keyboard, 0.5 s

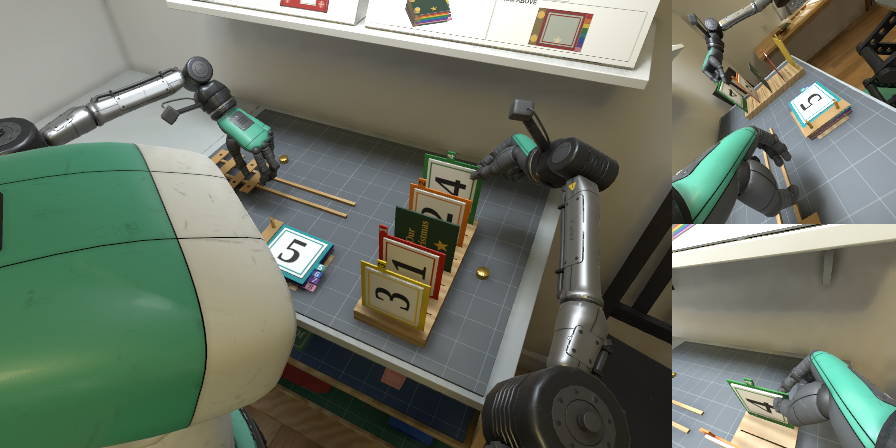R 223 503 612, -58 74 32, 48 0 88, 0, tips 15 39 124, 16 54 125, 6 44 65, -10 40 57, -21 39 52. L -201 576 722, 1 100 -1, -87 1 49, 33, tips 15 -23 124, 23 -71 125, 6 -71 125, -10 -41 64, -21 -39 59. Base. Camera 667, -4 71 70, 100 6 0

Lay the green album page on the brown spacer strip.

R> a1 r17 middle 0 1 -2 ring -1 2 -2 little 0 1 -1 L> a13 f26 w71 q1 j1 ring 0 0 1
